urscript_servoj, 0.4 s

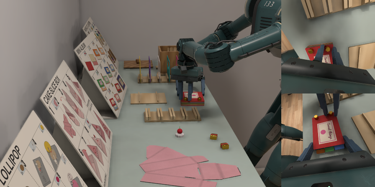R joints 32 58 -58 111 -83 47 -59, 379 -127 19, 6 75 -66, 100 -7 1, 94. L joints 71 11 -88 91 -110 89 144, 415 -19 35, 1 1 -100, 90 -44 0, 26. Torso joints 386. Base. Camera 644 1780 597, -3 -96 -29, -100 3 -2
servoj([0.5551, 1.0187, -1.0148, 1.9303, -1.4472, 0.8274, -1.0236]) # right
rq_move(38) # right
servoj([1.2322, 0.1966, -1.5417, 1.5856, -1.9123, 1.5460, 2.5070]) # left
rq_move(194) # left
set_torso([0.386])
set_base([0.000, 0.000, 0.0000])

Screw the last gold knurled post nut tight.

servoj([0.5555, 1.0181, -1.0148, 1.9292, -1.4455, 0.8291, -1.0233]) # right
rq_move(51) # right
servoj([1.2240, 0.1959, -1.5328, 1.5877, -1.9194, 1.5547, 2.6028]) # left
rq_move(254) # left
set_base([0.000, 0.000, -0.0001])
